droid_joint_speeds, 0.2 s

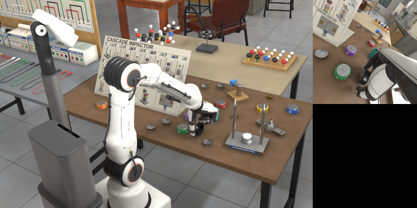R joints -1 2 129 30 18 -43, 571 71 36, -2 8 -100, 99 17 -1, 45, tips 22 21 176, 21 112 178, 9 62 105, -14 57 94, -30 55 85. Torso joints 374. Base. Camera -578 -875 1083, 59 62 -52, 69 -72 -7

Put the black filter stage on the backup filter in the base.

[-0.24, -0.05, 0.02, -1.53, -0.22, 1.59, 0.67, 0.000, 0.000, 0.000, 0.000, 0.000, 0.000, 0.000, 0.000, 0.000, 0.000, 0.000, 0.000, 0.000, 0.000, 0.000, 0.000, 0.000, 0.000, 0.00]
